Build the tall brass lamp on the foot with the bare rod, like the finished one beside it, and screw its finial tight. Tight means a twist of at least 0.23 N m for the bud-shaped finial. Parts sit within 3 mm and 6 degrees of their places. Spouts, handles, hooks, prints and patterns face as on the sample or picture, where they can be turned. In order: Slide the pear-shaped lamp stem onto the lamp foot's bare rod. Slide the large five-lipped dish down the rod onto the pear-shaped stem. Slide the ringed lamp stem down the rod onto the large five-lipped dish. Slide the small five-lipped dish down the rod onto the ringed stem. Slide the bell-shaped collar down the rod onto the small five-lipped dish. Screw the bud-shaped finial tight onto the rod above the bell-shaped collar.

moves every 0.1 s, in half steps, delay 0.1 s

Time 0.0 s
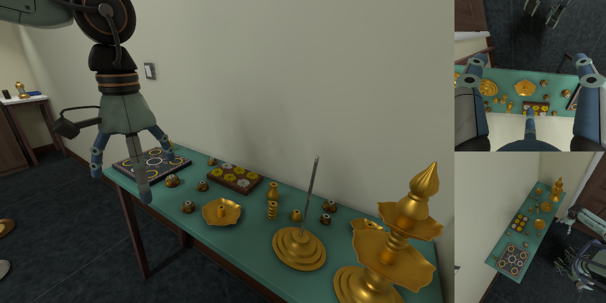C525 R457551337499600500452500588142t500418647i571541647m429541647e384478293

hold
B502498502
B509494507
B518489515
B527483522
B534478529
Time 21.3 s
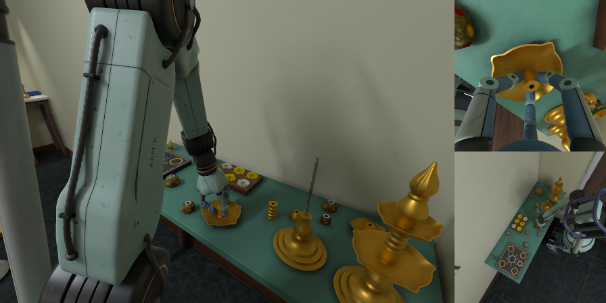C525 R494614382524597499597476498023t500480647i517510647m484509648e475485329

Rt500509496i489494494m511494494
Rt500517491i478488486m521488486
Rt500517491i477487486m521488486
Rt500515493i479488488m519490488
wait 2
R500488500t500514493i481489488m518491489
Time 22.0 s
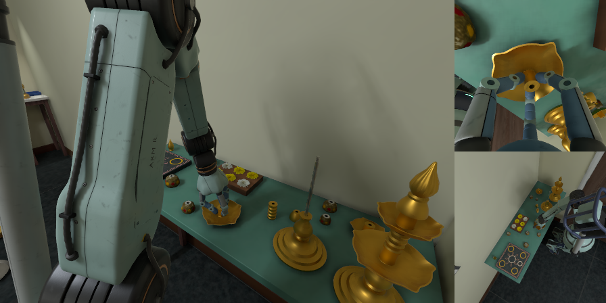C525 R494614382524597499597476498019t500482646i516509646m486507646e475485329

R500474500t500513494i481489489m517492490
R504448497500502502500i482490490
R509424494498506502500t500512494
R523408485498512502500t500514493i480489488m518491489
R536404478500516502500t500516492i479488487m520490487
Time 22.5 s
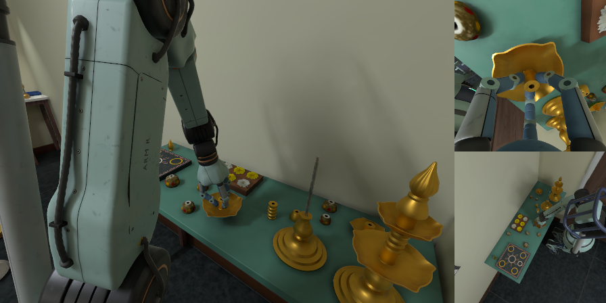C525 R496601381523597498597477495019t500481646i516509646m486507646e474480316

R543404472500520502500t500517491i477486485m522489485
R545406472498522502500m522490486
R545404472498526502500
R543406472500526502500i477487486
R544406474501526504500
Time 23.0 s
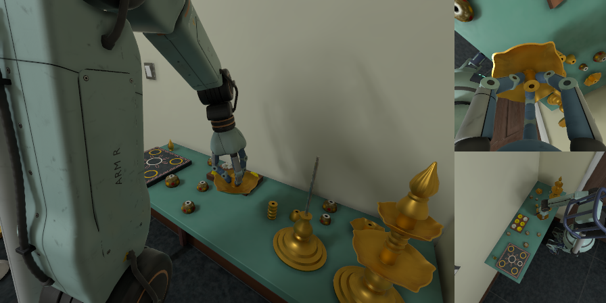C525 R506577374520598495595480477019t500482646i516509646m487507646e470478303

R546404474501528504500
R548406476500528502500
R550406475500528502500
R557410472500528502500
R565420468500526502500
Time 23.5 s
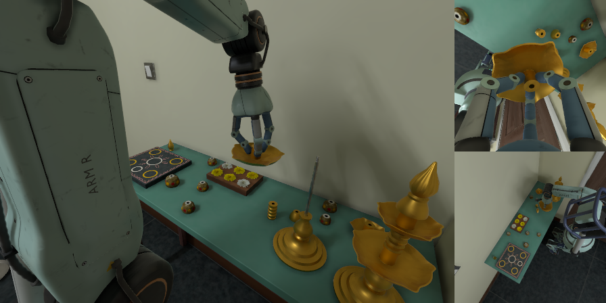C525 R520549366514599492586484451019t500482646i516509646m487507646e464478299

R576438464500524502500t500517492m521491487
R585458458500522502500
R585486458500518502500
R576506464500512500500
R559516471500508498500
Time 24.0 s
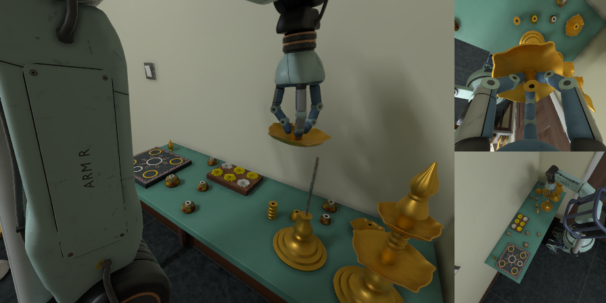C525 R541537356509599491575488434019t500482646i516509646m487508646e468478308

R537518480498504498500
R516512490
R505504497
hold
R500500500
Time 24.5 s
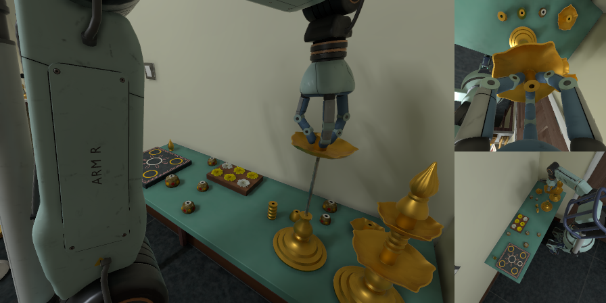C525 R549540352509599490573487433019t500482646i516509646m487508646e471479310

hold
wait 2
R498504500501502496500
R496510501501502494500
R496512499499502494500
R500512498499502496500
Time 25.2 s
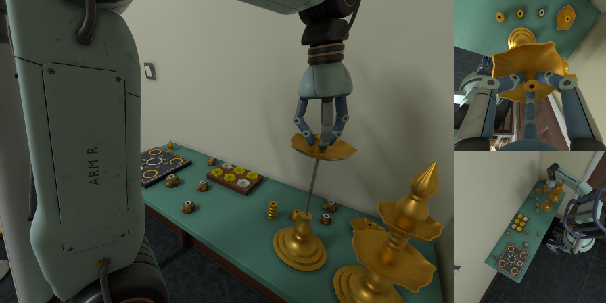C525 R548542352512599490572485432019t500482646i516509646m487508646e469479309

R500510500
R500512500
R498516500t501516492i476488485m521492488
R500524500
R500542500500500498500
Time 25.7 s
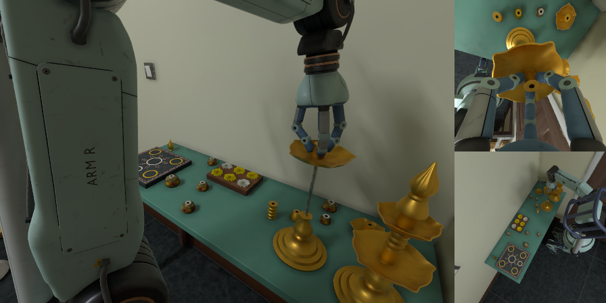C525 R548546352513599490571484431019t500482646i516509646m487508646e469479309

R498560500495500495500
R496556503488500490500
R497544505482500483500
R497536505482500481500
R495536503479502480500
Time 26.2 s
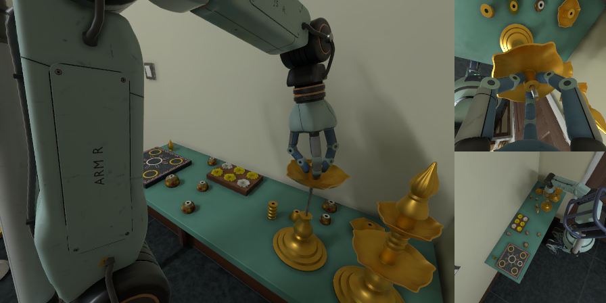C525 R548560352522595480569470434019t500483646i516510646m487508646e471479309

R495538503479502480500
R497546505480500482500t501514493i476485484m522490486
R498560502487500488500t501513494m522489486
R498572500495500495500t501512495
R500570500
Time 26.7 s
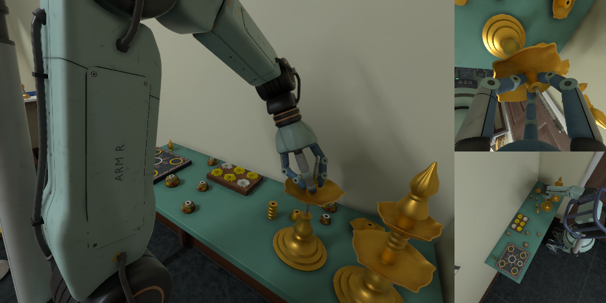C525 R547573352535587466563451439019t500485644i517511647m487510647e476480315

R500556500
R498540500t501511495
R500526500
R500512500t501511495i475484483
Rt501511496
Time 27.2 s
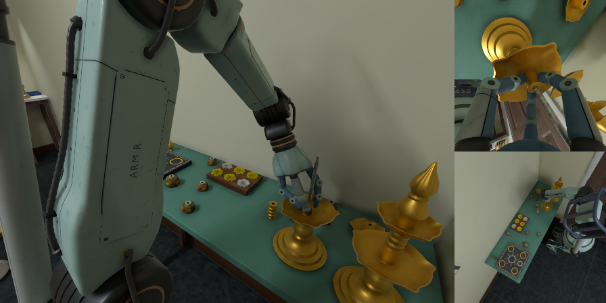C525 R547585352535587465563451439019t500485644i517511647m487510647e479482319

R500502500t501511496i474485483
Rt501510496
R500502500t501510496
Rt501510496
Rt501510496
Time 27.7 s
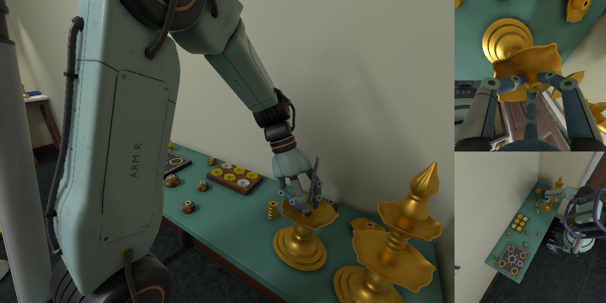C525 R547585352535587466563451439019t500485644i517512647m487510647e479482319

Rt501510496
Rt501507497i480487488m517491490
Rt500502499i493495497m506497497
Rt500499500i501500500m499500500
Rt500497500i502501500m497501500
Rt500497500i502501499m497502499
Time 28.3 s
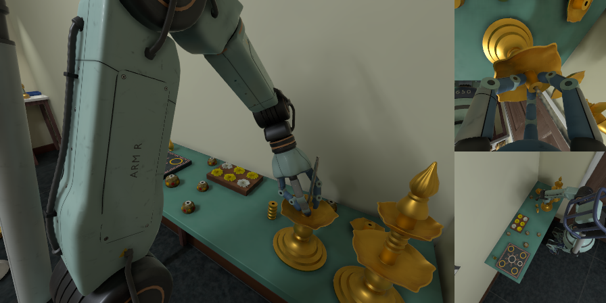C525 R547585352535587465563451439023t500483644i519513648m485511647e479482319

Ri501501499
Rt500498500m499501500
hold
Rt500492501i505502500m493503500
R498492502t500489502i504501500
R495482505t500487503m494502500
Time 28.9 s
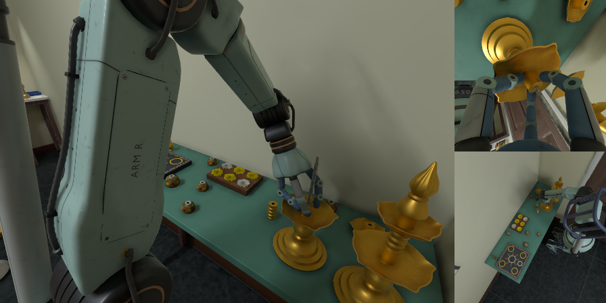C525 R547585352535587465562450440032t500479644i522515647m480514647e479482319

R490466510t500489503i501499500m497500500
R483452516t500498501
R472448530505502503500t500503500
R462456545508502509500
R453484557513504516500t500503500
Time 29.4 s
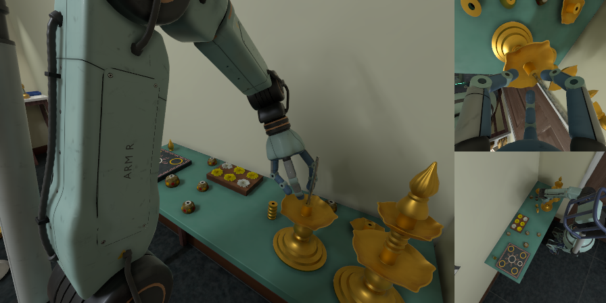C525 R541573359533589468563454438041t500470647i524514647m476514646e475480315

R446518564519504521500
R450538566523506524500t500501500
R460550564526506525500
R481568555525506523500
R501578545525506523500
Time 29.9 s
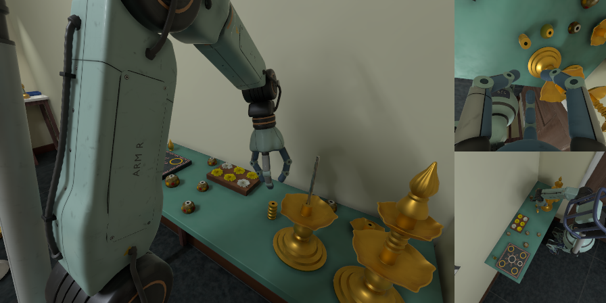C525 R529582376514598484567478429040t500472647i524514647m476514646e478482319

R520574526523504520500
R533566509517504515500
R531550502512502510500
R521534502507500505500
R510518500
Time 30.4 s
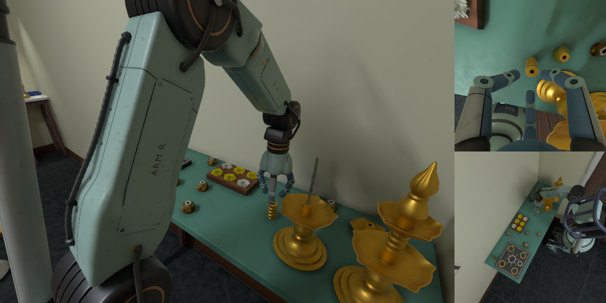C525 R535599381500600499566499425040t500472647i524514647m476514646e487486327

R502508500
R500502500
hold
hold
R500512500
R498526500500502500500
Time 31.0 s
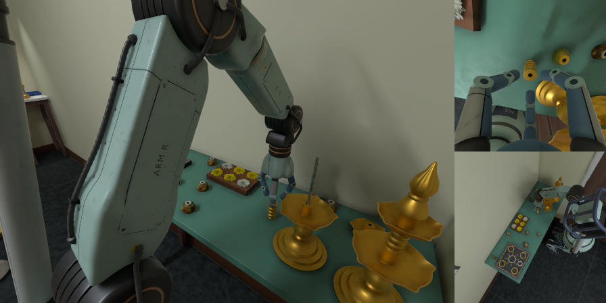C525 R535601381500600500566500425040t500472647i524514647m476514646e488488329

R498532500
R500528500
R500524500
R500518500
R500508500
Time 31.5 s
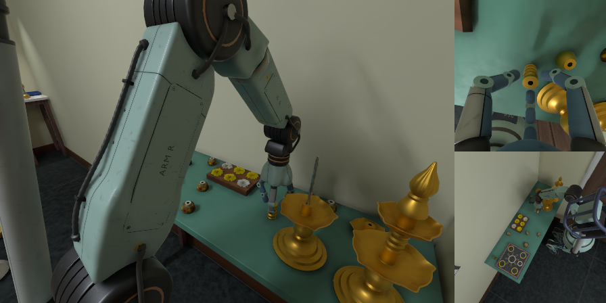C525 R535608381499600500565500424040t500472647i524514647m476514646e491490332

R500502500
Rt500506500i495497500m504497500
hold
Rt500505500i495497500
Rt500506500i495497500m504498500
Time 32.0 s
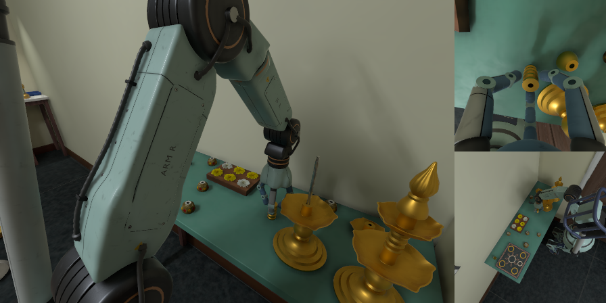C525 R535609381500600500565500424032t500477647i520512647m479512646e491490332

Rt500505500i495497500m504498500
Rt500506500i495496499m504498500
Rt500500499i499499499m504497500
Rt500503498i496497498m501499499
Rt500507497i491494496m506497497
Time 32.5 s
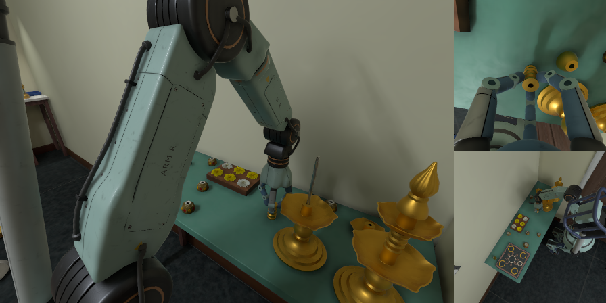C525 R535609381500600500565500424025t500480647i518511647m483510647e491490332

Rt500512496i486492494m510495495
Rt500510496i488493494
Ri489492494
hold
hold
R500490500
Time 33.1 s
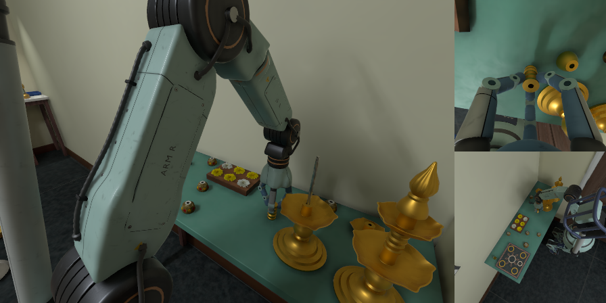C525 R535609381500600500565500424022t500482647i516511647m483510646e491490332

R498476500
R491452504
R483432508500502500500
R474414512500506500500t500509496i488490493m511495495
R472404512500508500500t500511496i486490493m513494494
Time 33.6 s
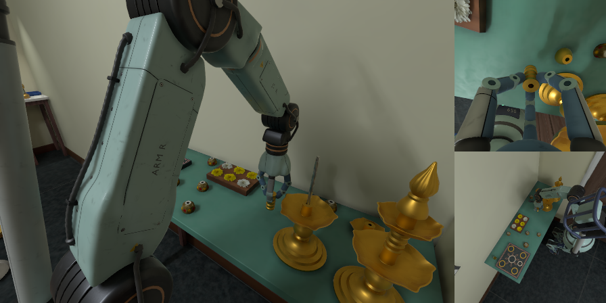C525 R533597382500600500564500423022t500482647i517511647m483510646e487487328

R480398504500510500500t500512495i485489492m514493493
R492396493498512500500
R505396483498512500500
R513398477500512500500
R520402471500512500500
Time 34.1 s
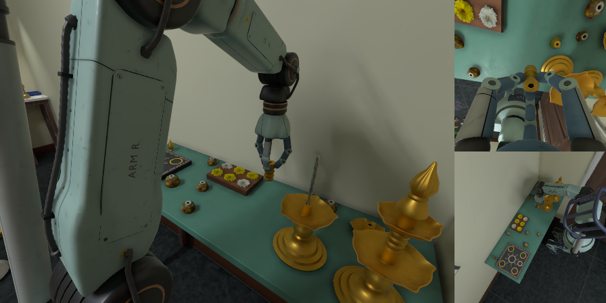C525 R530569381500600500556499417022t500482647i517510647m484510646e478481318

R525408464498512500500
R530412459498510500500
R537412451500506500500
R541420444500504500500
R542432438
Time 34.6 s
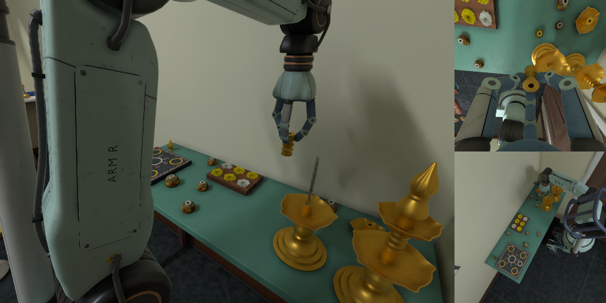C525 R539541368500600500548500412022t500482647i517510647m484510646e473479312

R540450436
R538464437
R530484449
R519500465
R510506481
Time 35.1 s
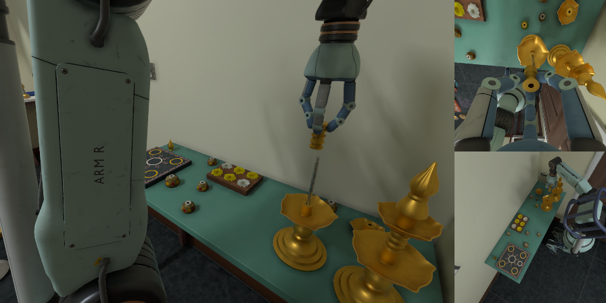C525 R548534353500600500548500412022t500482647i517510647m484510646e473479311

hold
hold
R500500500
hold
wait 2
R498508498
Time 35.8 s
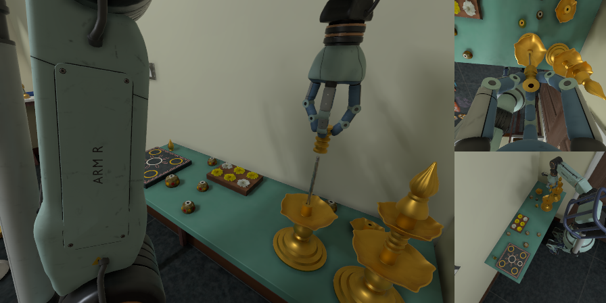C525 R549534352500600500548500412022t500482647i517510647m484510646e473479311

R498518498502500500500
R498518498
R500514498502500500500
R500512500
R500514500m513494493
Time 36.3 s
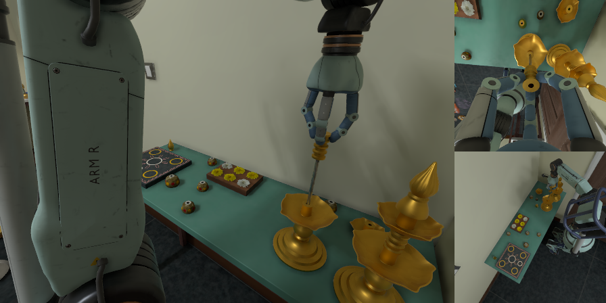C525 R548538352500600501548501412022t500482647i517510647m484510646e472479310

R500528500
R500544500
R500560500
R500574500
R500578500
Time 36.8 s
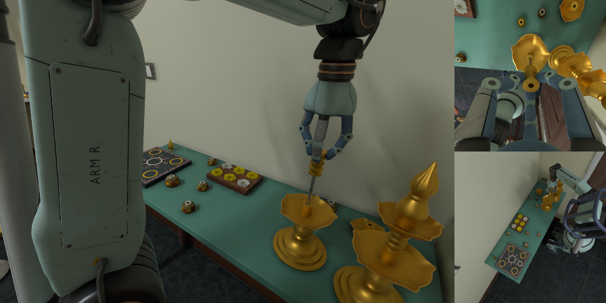C525 R548550352500600501548501412022t500482647i517510647m484510646e472479311

R500574500
R500562500
R500552500
R500536500
R500522500
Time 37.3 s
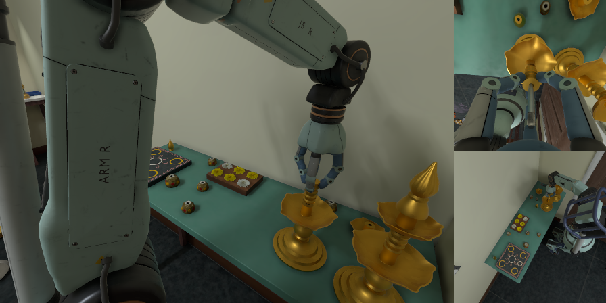C525 R548569352500600501548501412022t500482647i517510647m484510646e475480312

R500510500
hold
hold
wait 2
R500502500t500506497i492494496m506497497
Rt500499500i499500500m501500500
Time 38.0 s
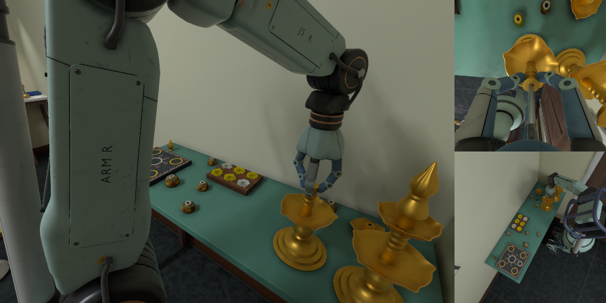C525 R548570352500600501548501412022t500482647i517510647m484510646e475480313

Rt500498500i502501500m498501500
Rt500496500i504502500m497502500
Rt500496500m496502500
hold
Rm499500500
Ri500500499
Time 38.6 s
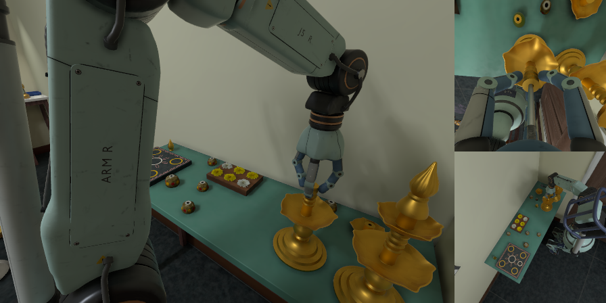C525 R548570352500600501548501412032t500476647i521512648m480512646e475480313

R500494500t500494499i505503499m495503500
R500486500
R500470500t500495500i504502500
R500448500
R500430500
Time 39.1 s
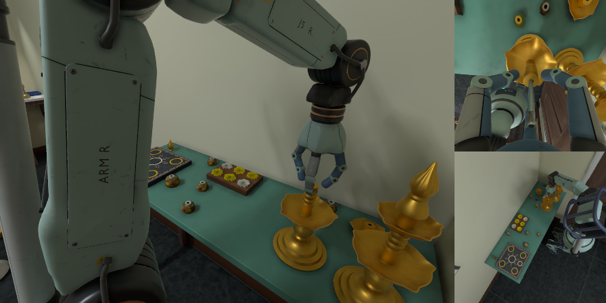C525 R548565352500600501548501412043t500470647i526515647m475515646e474480312

R500420500
R510416500500496500500
R531420500500490500500
R556450503498484500500t500502499i497499499m501499500
R583492507498478500500t500506498i493496497m506496498
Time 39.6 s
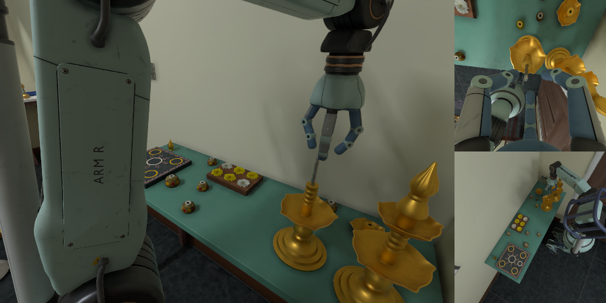C525 R555543352501600501554501416043t500470647i525515647m475515646e477480313

R593532513500472500500t500502500i498499500m501499500
R587558516500468500500t500505499i495497498m505497498
R575574517500466500500t500500501i500500501m500500501
R565584517500464500500t500504498i494497498m506497498
R559590518500462498500t500498501i503501502m498501502
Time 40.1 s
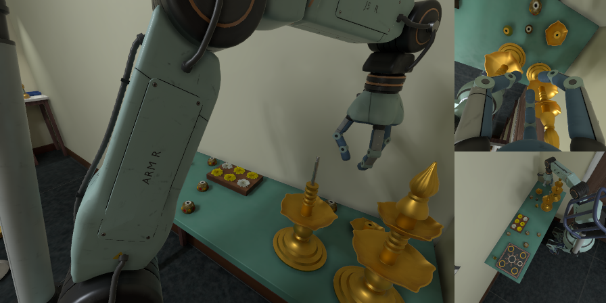C525 R577559356499600501577501436032t500475646i520512645m479512645e498489321

R553590519500464498500
R551590520500466500500
R551592518500466500500
R549594518500468498500
R546594517500472498500
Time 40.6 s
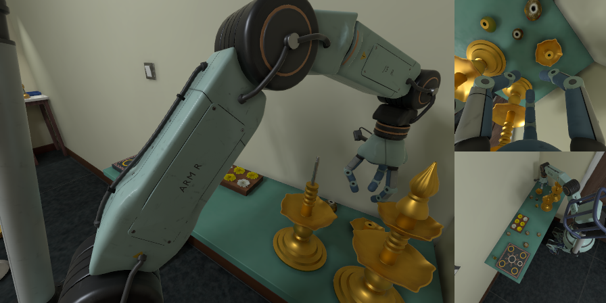C525 R591584361499600500593501465037t500473647i523513647m477513647e514501328

R546590515500478498500
R544580513502484498500
R537566511502490500500
R526546507
R515528503
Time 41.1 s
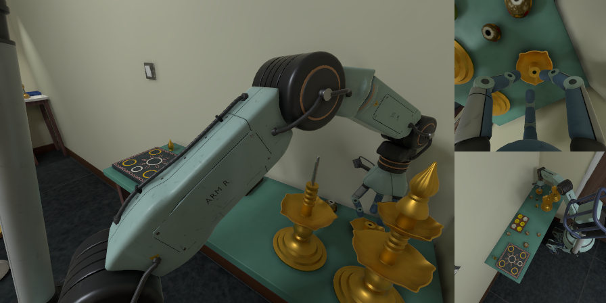C525 R601603364498600500597502477037t500473647i523513647m477513647e525512332

R506512501
R502502500
hold
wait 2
R500514500
R502528500
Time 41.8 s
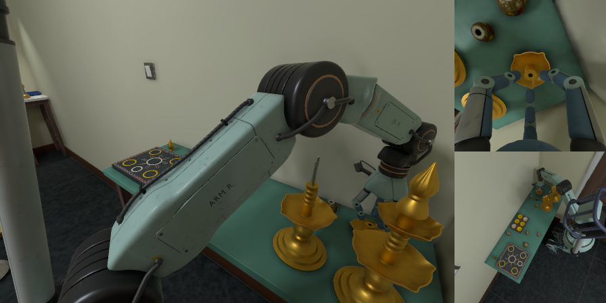C525 R603606365499600500597501477037t500473647i523513647m477513647e527515332

R502534500
R500530500
R498524500500500498500
R498518500
R500510500
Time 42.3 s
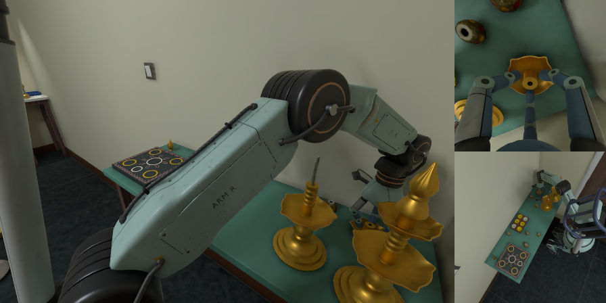C525 R603613365499600500597501477037t500473647i523513647m477513647e529518333

hold
hold
Rt500505500i495497500m505497500
hold
Rt500505500i495497500m505497500
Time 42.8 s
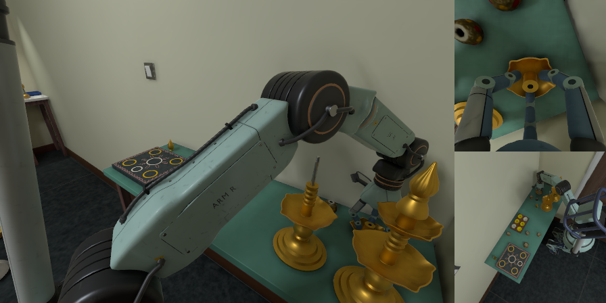C525 R603615365500600500597500477032t500476647i521512647m479512647e529518333

Rt500505500i495497500m505497500
Rt500505500i495497500m505497500
Rt500505500i494497500m505497500
Rt500503498i495497497m505497497
Rt500509495i487493492m513493492
Rt500515492i480489487m520489487
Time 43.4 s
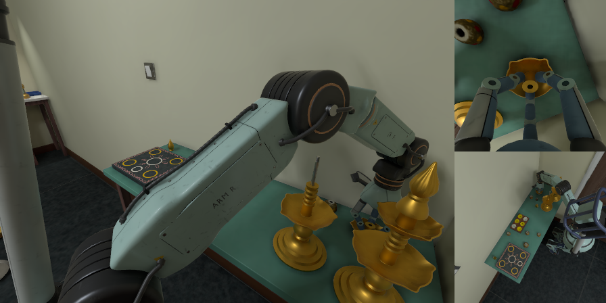C525 R603614365500600500597500477021t500481647i516509647m484509647e529518333

Rt500516492i479489487m521488487
Ri480490488
hold
hold
R500488500t500514493i481491489m519489488
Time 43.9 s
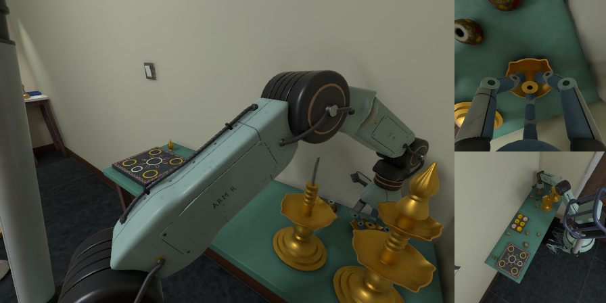C525 R603615365500600500597500477019t500482646i515508646m485509646e529518333

R500474500t500513494i482491490m518489489
R498452498m518490490
R491430496i483492490
R479412490i483492491m517490490
R469408488t500512494
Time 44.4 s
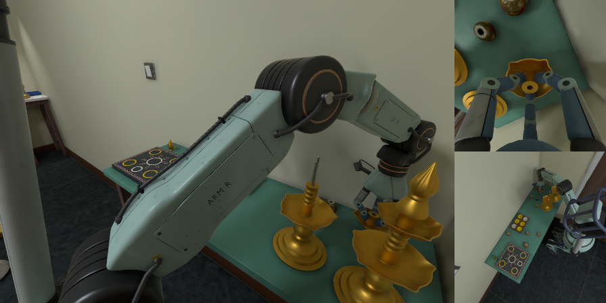C525 R601600364500600500597500477019t500482646i515508646m485509646e524511331

R463404487
R459402488498502502500
R459404488498508502500
R457404491500512500500
R455406491500516500500
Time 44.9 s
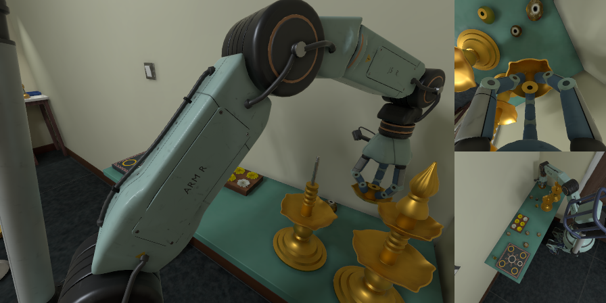C525 R590573360500600500596500472019t500482646i515508646m485509646e511497326

R456408493498520502500
R452408494498522502500
R447412493500522502500
R441416490500522502500
R434420487500522502500
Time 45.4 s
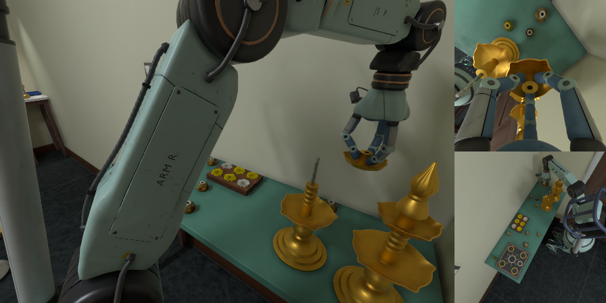C525 R575548358499600500589501453019t500482646i515508646m485509646e497488321

R425434485500522502500
R419448482500520500500
R418474480498516500500
R424498481498512502500
R444512485500508502500
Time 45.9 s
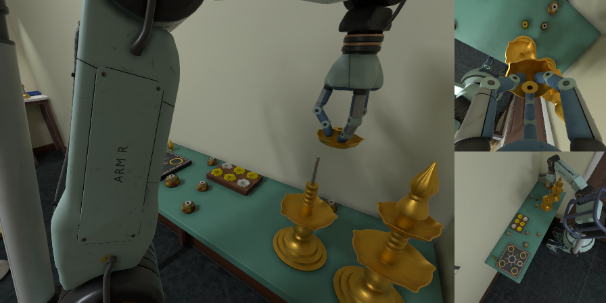C525 R554538354499600500579501439019t500482646i515508646m485509646e478481314

R465516491500506502500t500512495i484493492
R483512495
hold
hold
hold
hold
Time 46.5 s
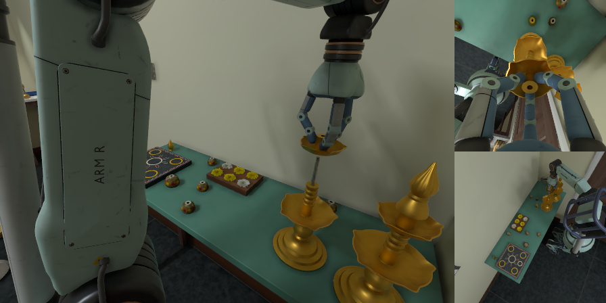C525 R549541352498600500578501437019t500482646i515508646m485509646e473479311

R498508500
R498518500500498498500
R498518500
R500512500
R500512500
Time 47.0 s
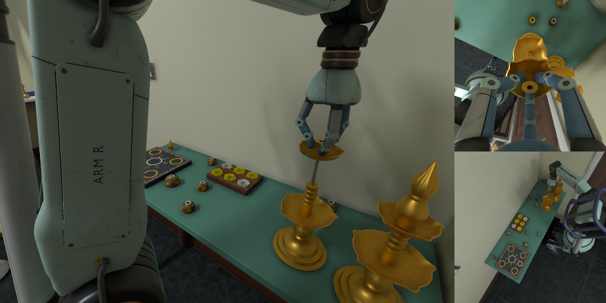C525 R549544352499600500578501438019t500482646i515508646m485509646e473479311

R500520500
R500538500
R500556500
R500560500
R500552500
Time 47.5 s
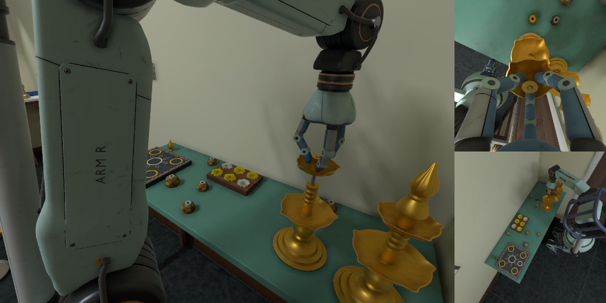C525 R549556352499600500578501438019t500482646i515508646m485509646e474480312

R500538498
R500522500
R500512500
hold
hold
